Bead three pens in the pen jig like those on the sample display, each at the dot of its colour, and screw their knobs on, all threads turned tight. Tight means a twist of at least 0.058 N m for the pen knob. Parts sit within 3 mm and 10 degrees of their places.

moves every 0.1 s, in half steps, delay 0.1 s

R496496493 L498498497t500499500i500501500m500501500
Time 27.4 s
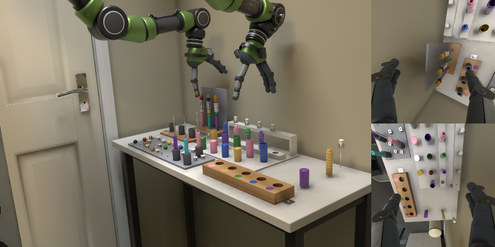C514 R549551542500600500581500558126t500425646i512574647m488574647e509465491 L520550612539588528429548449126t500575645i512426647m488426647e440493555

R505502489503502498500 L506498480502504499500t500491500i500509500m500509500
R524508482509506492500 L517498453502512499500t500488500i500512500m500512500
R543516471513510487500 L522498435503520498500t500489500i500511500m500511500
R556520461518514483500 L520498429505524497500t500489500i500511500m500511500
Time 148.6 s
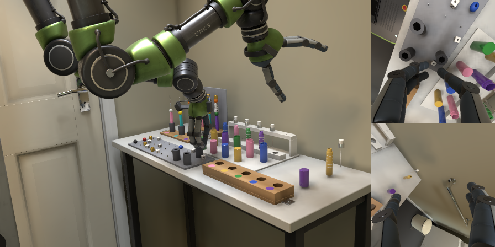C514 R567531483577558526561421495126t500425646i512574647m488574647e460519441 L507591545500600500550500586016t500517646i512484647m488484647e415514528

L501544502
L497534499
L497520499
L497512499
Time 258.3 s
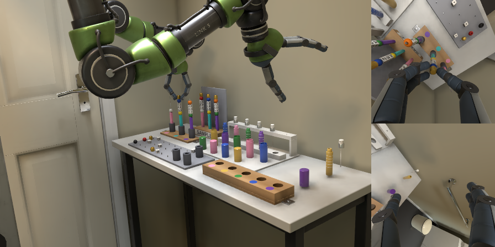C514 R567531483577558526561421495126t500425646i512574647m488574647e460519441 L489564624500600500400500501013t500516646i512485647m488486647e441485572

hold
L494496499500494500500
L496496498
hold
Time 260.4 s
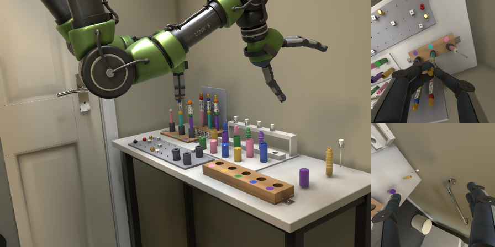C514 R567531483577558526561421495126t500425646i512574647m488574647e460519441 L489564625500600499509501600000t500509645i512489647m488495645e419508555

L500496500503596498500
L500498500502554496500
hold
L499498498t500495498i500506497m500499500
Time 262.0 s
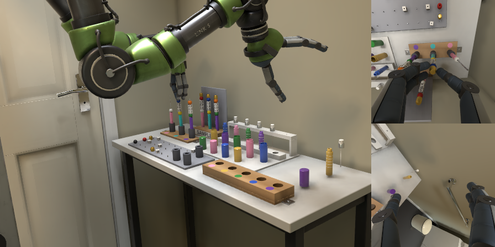C514 R567531483577558526561421495126t500425646i512574647m488574647e460519441 L489564625501600499446501584014t500516645i512485646m488483647e428502559

L495496496499352503500
L495496496499360503500
L492496496499398503500
L493496497499442503500
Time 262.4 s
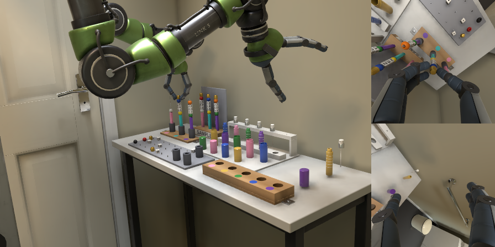C514 R567531483577558526561421495126t500425646i512574647m488574647e460519441 L489564625501600500400501508013t500516645i512485646m488485647e440485572

L493496497
hold
hold
hold
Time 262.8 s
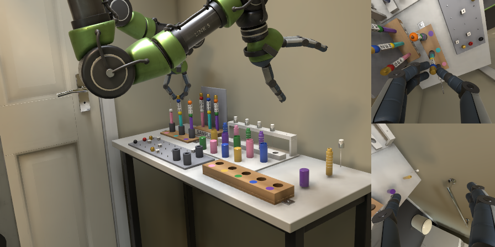C514 R567531483577558526561421495126t500425646i512574647m488574647e460519441 L488564624500600500400500491013t500516645i512485646m488485647e441483574

L498498497500502500500t500496500i500504500m500505500
L497498495502504499500
L497498495502506499500t500496500i500504500m500505500
L495498496499510498500t500496500i500505500m500505500
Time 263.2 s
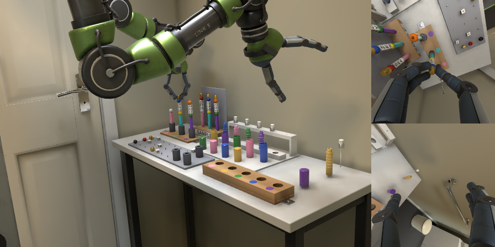C514 R567531483577558526561421495126t500425646i512574647m488574647e460519441 L488564624500600500400500493006t500512645i512488647m488489647e441484573

L498496501499532498500t500501500i500501500m500505500
L499498503500560500500t500501500i500499500m500505500
L502498503502592499500t500497499i500502499m500502499
L502498503502618499500t500493498i500505498m500503498
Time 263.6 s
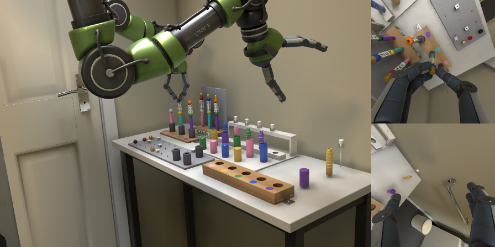C514 R567531483577558526561421495126t500425646i512574647m488574647e460519441 L489564625501600499402501520005t500513646i512489647m488493647e438488569

L501498502502632499500t500492497i500506498m500503498
L498498501503640501500t500493497i500507497m500504497
L498498501503640501500t500493497i500508497m500504498
L500498500503642501500t500493497
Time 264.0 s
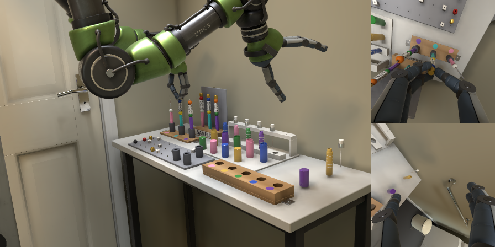C514 R567531483577558526561421495126t500425646i512574647m488574647e460519441 L489564625501600499443501582000t500510644i512489646m488495645e429500560

L502498499502642499500
L502498499502642499500
L501498497502642499500m500499500
L501498497503634498500m500500499
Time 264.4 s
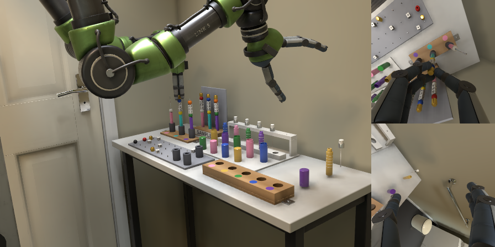C514 R567531483577558526561421495126t500425646i512574647m488574647e460519441 L489564625500600499509501600000t500509644i512489647m488498644e421507556

L499496498502596496500
L500496500502554496500
Lm500498502
hold
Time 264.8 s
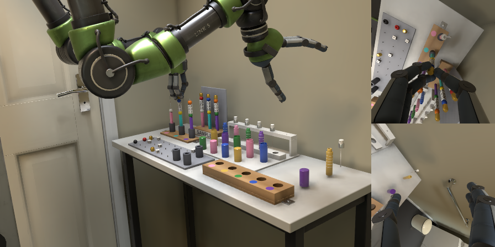C514 R567531483577558526561421495126t500425646i512574647m488574647e460519441 L490564625500600500557500582000t500509644i512488647m488499643e414510554

hold
hold
L496498498498480501500t500497499i500505498m500499500
L493498497498456501500t500499500i500501500m500500499
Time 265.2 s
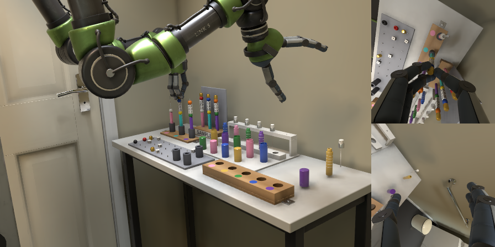C514 R567531483577558526561421495126t500425646i512574647m488574647e460519441 L490564625500600500556500583000t500509644i512488647m488499644e414510554

L493498497498418501500t500502500i500499500m500498500
L494498499500388500500t500503500i500497500m500497500
L494498499500364500500t500504500i500496500m500496501
L497498499502354499500t500503500
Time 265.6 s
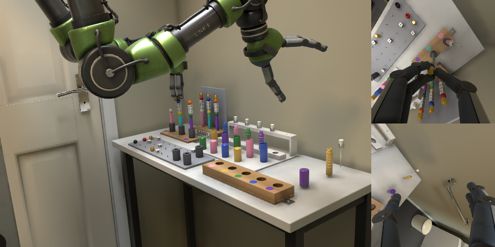C514 R567531483577558526561421495126t500425646i512574647m488574647e460519441 L489564625500600499506501600004t500512645i512485647m488497644e419507555

L497498499503352501500t500501500m500497501
L497498499501352502500i500500499m500498500
L494496499501352502500t500501500i500501499m500493501
L496496498499350503500i500502500m500493502
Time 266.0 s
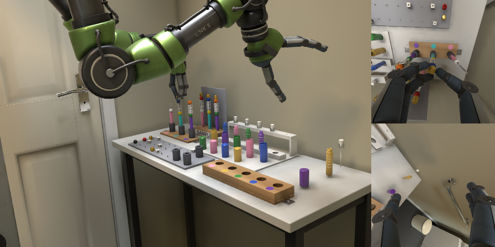C514 R567531483577558526561421495126t500425646i512574647m488574647e460519441 L489564625501600499430501571008t500513645i512484647m488494644e431499562

L495496496499350503500t500502501m500493502
L495494496499358503500i500501500
L492494496499398503500m500497501
hold
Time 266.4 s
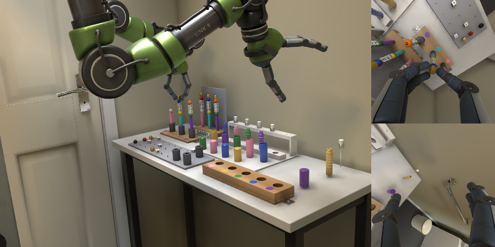C514 R567531483577558526561421495126t500425646i512574647m488574647e460519441 L489564624501600500400501508012t500515645i512485647m488487646e439488570

L493496497500478500500
L494496499500494500500
hold
hold
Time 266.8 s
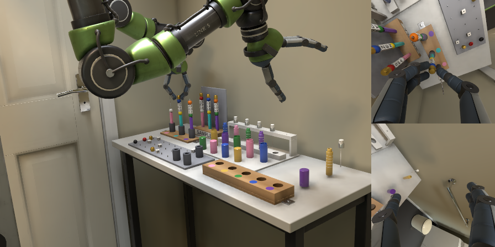C514 R567531483577558526561421495126t500425646i512574647m488574647e460519441 L488564624500600500400500491013t500515646i512485647m488486647e441483574

hold
L498498497500502500500t500495500i500505500m500505500
L498498494500504500500
L497498492500506500500t500495500i500505500m500505500
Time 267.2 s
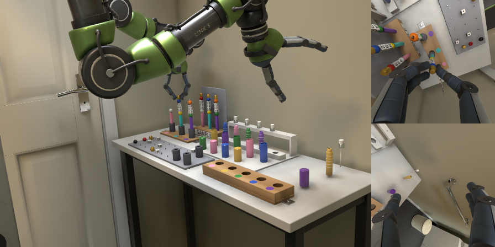C514 R567531483577558526561421495126t500425646i512574647m488574647e460519441 L488564624500600500400500492007t500513646i512487647m488489647e441483573

L497498495500510500500t500500499i500501500m500506500
L497498499500532500500t500501500m500506500
L499498503501558497500t500497499i500504499m500501499
L501500504501592497500t500492498i500506498m500502498
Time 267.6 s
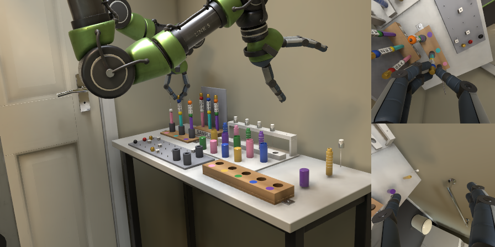C514 R567531483577558526561421495126t500425646i512574647m488574647e460519441 L488564624500600499400500507005t500513646i512488647m488494647e440486571

L501500504502618499500t500493498
L499498503503634501500i500506498m500503499
L498498501503640501500t500495498i500507497m500503499
L498498501503642501500t500493497i500508497
